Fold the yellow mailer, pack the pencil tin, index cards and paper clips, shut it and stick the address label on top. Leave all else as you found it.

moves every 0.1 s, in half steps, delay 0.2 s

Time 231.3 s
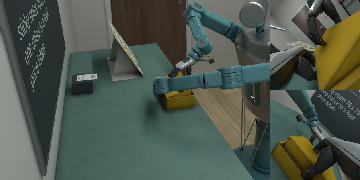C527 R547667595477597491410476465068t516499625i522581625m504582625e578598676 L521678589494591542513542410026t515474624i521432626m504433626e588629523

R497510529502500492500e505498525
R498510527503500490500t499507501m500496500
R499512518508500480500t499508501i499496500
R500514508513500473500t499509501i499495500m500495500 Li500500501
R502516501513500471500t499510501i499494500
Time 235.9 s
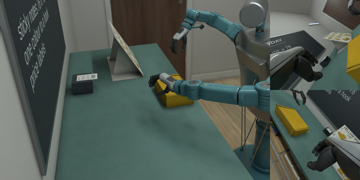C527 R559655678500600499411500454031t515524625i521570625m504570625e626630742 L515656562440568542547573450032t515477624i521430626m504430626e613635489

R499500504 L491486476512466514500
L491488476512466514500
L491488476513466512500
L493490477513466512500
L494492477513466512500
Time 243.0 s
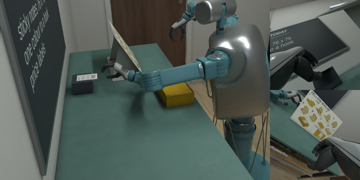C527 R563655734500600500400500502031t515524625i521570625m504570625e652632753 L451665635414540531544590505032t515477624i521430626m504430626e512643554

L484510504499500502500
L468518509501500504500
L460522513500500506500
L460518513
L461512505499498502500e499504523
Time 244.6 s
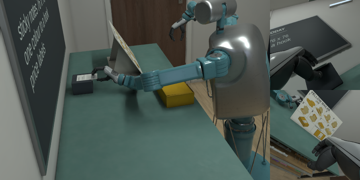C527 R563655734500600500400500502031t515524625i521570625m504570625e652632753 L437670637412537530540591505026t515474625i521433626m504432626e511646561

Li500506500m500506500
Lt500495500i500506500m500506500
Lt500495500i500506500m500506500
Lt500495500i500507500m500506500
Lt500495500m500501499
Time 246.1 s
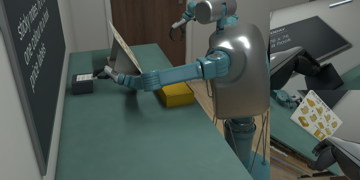C527 R563655734500600500400500502031t515524625i521570625m504570625e652632753 L437669637412537530540591505000t515461624i522450626m504446625e511645561

L524464503t502490496m501502499
L523464501t502492497i499506498
L522458503t501493498i499505498m500501500e499474489
L530440505e500464487
L530436503e500464487
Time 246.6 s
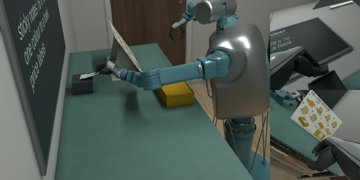C527 R563655734500600500400500502031t515524625i521570625m504570625e652632753 L441662637412537531540591505000t515461624i522451625m504447625e511643558

L522448503t502492497i499503499
L512468502
hold
hold
hold
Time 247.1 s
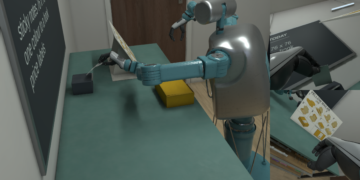C527 R563655734500600500400500502031t515524625i521570625m504570625e652633753 L447649638412537531540591505000t514461624i521451625m504446625e511635555

hold
hold
B497499504
B491496513
L502498501 B482491527
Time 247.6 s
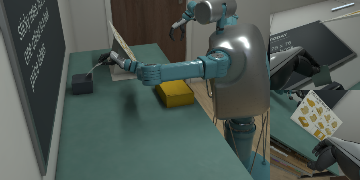C527 R563655734500600500400500502031t515524625i521570625m504570625e652632753 L447649637412537530540591505000t514461624i521451625m504446625e512635554

B472487540
B464483552
B458479561
B454477568
B452475572
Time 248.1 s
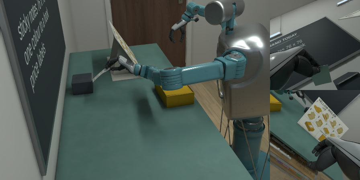C527 R562655724501600500401501488031t515524625i521570625m504570625e648632755 L461649612409537518539591511000t514461624i521451625m504446625e532635542

B451475573
B452476571
B455477566
B461480559
B467484549
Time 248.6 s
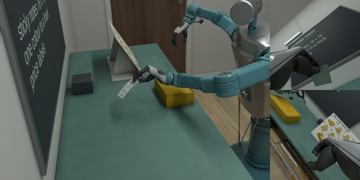C527 R564655704501600500408501462031t515524625i521570625m504570625e638632757 L497649570407537493535591521000t514461624i521451625m504446625e584635521

B475488537
B484492524
B493497511
hold
hold
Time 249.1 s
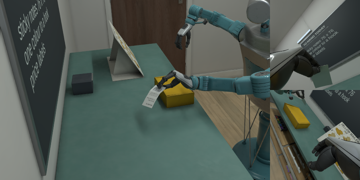C527 R567655695500600500414500448031t515524625i521570625m504570625e632632758 L521649551409537479531591526000t514461624i521451625m504446625e620635515

hold
hold
hold
hold
R492500485500498500500 L507500513500504500500
R481500467500494500500 L516500530500508500500
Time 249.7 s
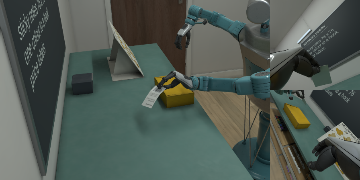C527 R567655694500600500414500448031t515524625i521570625m504570625e632632758 L521649551409537479531591526000t514461624i521451625m504446625e619635515

R466502441500488500500 L526502550500514500500
R455504421500486500500 L536504568500520500500t503492498e500498500
R451502409500484500500 L542504580500524500500e497496503
R447500406499482502500 L543502584500524500500e494498506
R446502404499482502500 L545502585500524500500e491502510
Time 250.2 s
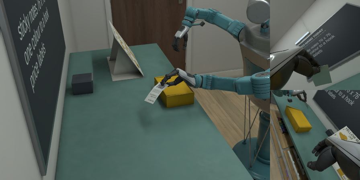C527 R561655683501600500418501443031t515524625i521570625m504570625e622625753 L526649561408537488534591522000t514461624i521451625m504446625e620635515

R446504404499482502500 L545502585500526500500e490502512
R448502404497482501500 L545504585500526500500e487502515
R447500406497484501500 L543502584500526500500e486502517
R445502406499484502500 L543502584500524500500e483504522
R446502404499482502500 L539502577500522500500e483504522
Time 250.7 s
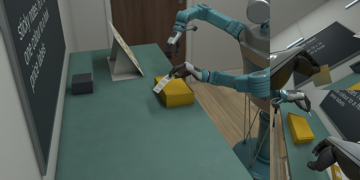C527 R545656656501600500430501429031t515524625i521570625m504570625e599612733 L539650586408537510538592514000t515461624i521451625m504446625e616636519

R447502406499482502500 L530504559500518500500e486504519
R449502413499484502500 L519502539500512500500e490502512
R461500431497488501500 L511502520500506500500
R474500454497492501500
R486500477 L499500502500502500500
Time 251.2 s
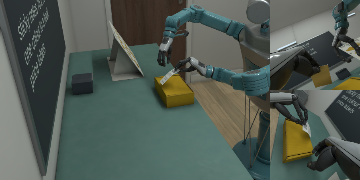C527 R532656633500600501441501419031t515524625i521570625m504570625e585611710 L547651603410537524540591508000t515461624i521451625m504446625e613637523

L500498500
hold
hold
hold
hold
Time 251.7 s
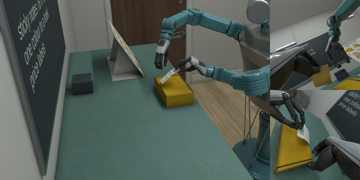C527 R529656628500600500443500418031t515524625i521570625m504570625e584612707 L547650603411537525540592507000t515461624i521451625m504446625e613637523

hold
L498502499
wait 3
L502510501
L506520500500498500500
R500500500 L510530501
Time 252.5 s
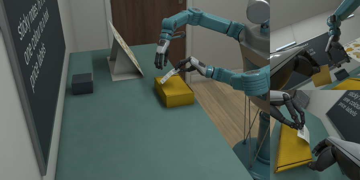C527 R529656628500600500443500418031t515524625i521570625m504570625e584612707 L547651603411537525540592507000t515461624i521451625m504446625e613637523

R502500494 L512538502e498520508
R508508467 L514542502e498522508
R514516433500498500500 L516540503e498524508
R521524406 L515540500e498526506
R524528396 L514538502e500526506
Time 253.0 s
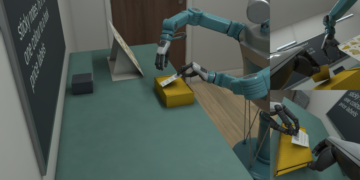C527 R531657624500600500443500418031t515524625i521570625m504570625e583612706 L550660603410537525540592507000t515461624i521451625m504446625e613642524

R522536408 L512534502e500522506
R516544428500498500500 L510526503
R509546459 L506516502
R503538484e496512486
R500522500e499502497
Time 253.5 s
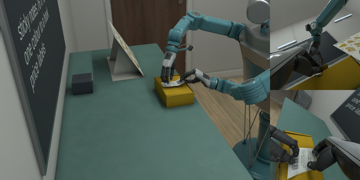C527 R535668601500600500444500417031t515524625i521570625m504570625e579614686 L553668604410537525539592508000t515460624i521450625m504446625e613648526

Lt503491497i499506498m500502499
Rm500502501 Li499507498
Lt503489496i499508497m501502499
hold
L500498500t501495498i500504498m500501499
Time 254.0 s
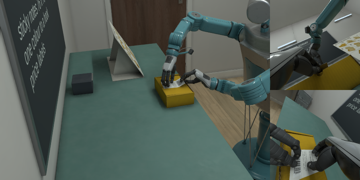C527 R535669601500600499444499417031t515524625i521570625m504569625e580614686 L553668604410537524540591508000t515460624i521449626m504447625e613648526

Rt499500499m500503501 L500496500t500501500i500501500m499500500
L500494500t500501500i500499500m499499500
Ri499499501 Lt500502500i500498500m500498500
L502496501t500502500i500498500m500497500
Rt500500501m500504502 L504494501t501502500i500497500m500496500
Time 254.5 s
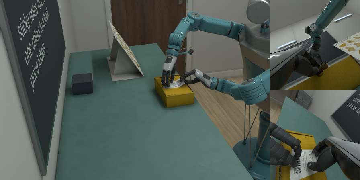C527 R535669600500600499444499417030t515524624i521570625m504569624e580614686 L553668604410537525540591507000t515462624i521448626m504447625e613648526

L506492502t501508500i500489500m500491501
Ri500501500 Lt501509499m500493500
Lt502507499i500492500m500495501
Lt502506499
Ri500502500
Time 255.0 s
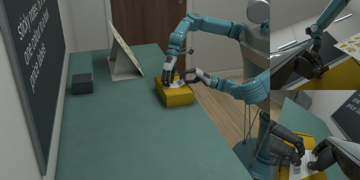C527 R536669600499600499444499417030t515524625i521569626m504569625e580614686 L553666604410537524539592508016t514469624i521438626m504438625e613647526

hold
Rt501500499 Li500501500
Ri500502500 Lt502505501
L506504500
L510502501
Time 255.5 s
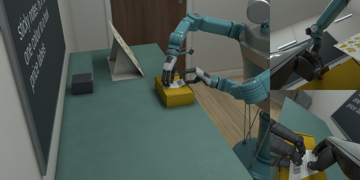C527 R536669600499600499444499417031t515524624i521569625m504570625e580614686 L554666604410537524540592508019t515471623i521437626m504437626e613647526

Rt500500501m499504502 L511500504t501502501
L515498505
Ri500501500m499502501 L516496503t500499501
Rm500503501 L515494500t499496500
L511488491504508499500t499495500e510484480
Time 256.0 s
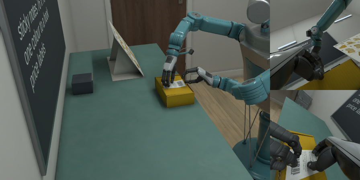C527 R536669600499600499444499417031t515524625i521570625m504570625e580614686 L557666605410537525540592507022t516475625i521438626m504437626e613648525

Rt499500500i500500501 L506484479508518500500
L502484467511528504500
L502488461513532504500
L503492457516534503500e559478439
L503494457516532503500e556482448
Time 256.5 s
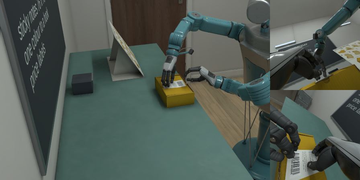C527 R536669600499600499444499417031t515524625i521570626m504570625e580614686 L560662599416533542539592507017t515470625i521438626m504437626e621643514

L502494461512530502500e555498456
L502498467510524501500e551512463
L502500480506514500500e531510480
Le511504493
Ri501501500 L497500501500502500500
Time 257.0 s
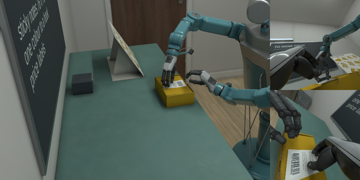C527 R536669600499600499444499417031t515524625i521570626m504570625e580614687 L561660592427526563540591508017t515469625i521438626m504437626e633642504

hold
hold
R499500504i500501500m499502502
R503488503
R521480506503502499500
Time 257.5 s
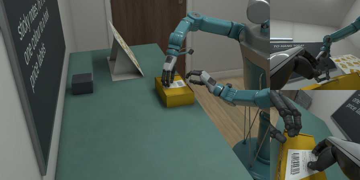C527 R536669600499600499444499417031t515524625i522570626m504571625e580614686 L561660591428526564540591507017t515469625i521438626m504437626e634643503

R541478509m500499500
R553490512i500499500m501498499
R551506510
R532520506m500499499e505490512
R512528502m500499499
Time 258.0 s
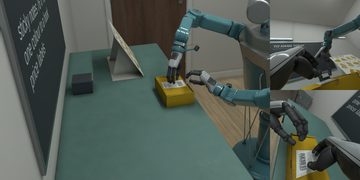C527 R545666603500600500443500418031t515524625i521570626m504571626e581609691 L561660592428526564540591507017t515469625i521438626m504437626e634643504

R502520501
hold
hold
R500492500t501500500 L504494487
R499480502 L508486469
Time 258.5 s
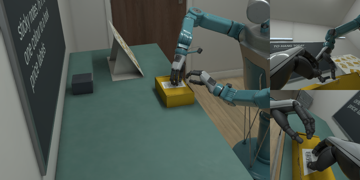C527 R547669603500600500443500418031t515524625i521569626m504570625e581609692 L561660591428526564540591507017t515469625i521438626m504437626e634642504

R498468508 L513474445
R496462520 L516466428
R495454542 L519462418e585474463
R496450560 L520464422
R497462558 L513476450e560502483
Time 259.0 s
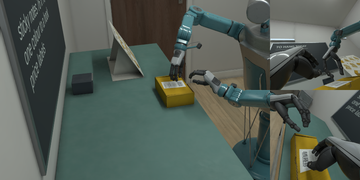C527 R546663606500600500443500418031t515524625i521570626m504570625e582608694 L564654579428526564540591507017t515469625i521438626m504437626e645640498

R496482547500500500500 L506488475e538522491
R496494539 L502496488e526534496
R499492537 L502494494502502501500e525546499
R501492536 L503494490e531554501
R498490547 L503496484500498500500e531546501
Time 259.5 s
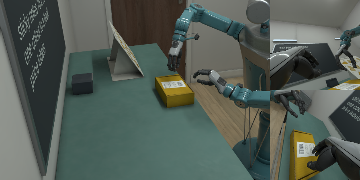C527 R545656619500600500443500418031t516524625i521570626m504570625e586606706 L566650569428526564540591507017t515469625i521438626m504437626e659641493

R496488574e523504560 L500498485e518526501
R495484599e535506576
R497482606
R498484596
R499488571 L500502500
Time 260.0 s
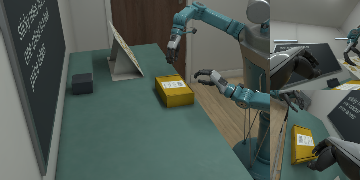C527 R545652637499600500443499418031t516524625i521570626m504570625e591607719 L567649567428526564540591508017t515469625i521438626m504437626e665650493

R498492546
hold
R498500506
hold
R500500500
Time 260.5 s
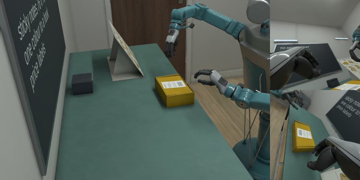C527 R545650651500600500443500418031t516524625i521570626m504570625e597611731 L567649567428526564540591508017t515469625i521438626m504437626e665650493

Rt500499500i500501500m500501500 Li500499500m500499500
Rt500493500i500507500m500507500 Lt500506500i500493500m500494500
Rt500488500i500512500m500512500 Lt500512500i500488500m500488500
Rt500484500i500516500m500516500 Lt500516500i500484500m501485500
Rt500482500i500518500m500518500 Lt500518500i500482500m501484500
Rt500484500i500515500m500515500 Lt500518500i500482500m500482500
Lt500518499i500483499m500482499
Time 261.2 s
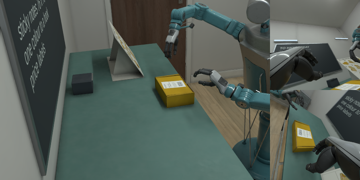C527 R545650651500600500443500418052t515513625i522581626m504581625e597611731 L567649567428526564540591508038t515479625i521427626m504427626e665650493

hold
hold
Li500498500m500498500
hold
hold
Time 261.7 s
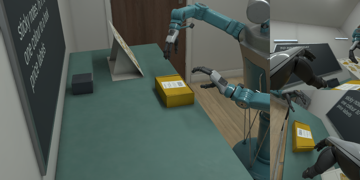C527 R545650651500600500443500418083t515497625i522596626m504596625e597611731 L567649567428526564540591508083t515502624i521404625m504404625e665650493

hold
hold
hold
hold
hold
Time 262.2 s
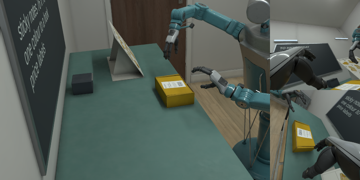C527 R545650651500600500443500418083t515497625i522596626m504596625e597611731 L567649567428526564540591508084t515503624i521404625m504404625e665650493

hold
hold
hold
hold
hold
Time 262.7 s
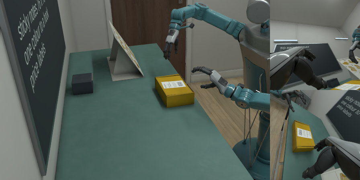C527 R545650651500600500443500418083t515497625i522596626m504596625e597611731 L567649567428526564540591508084t515503624i521404625m504404625e665650493

done
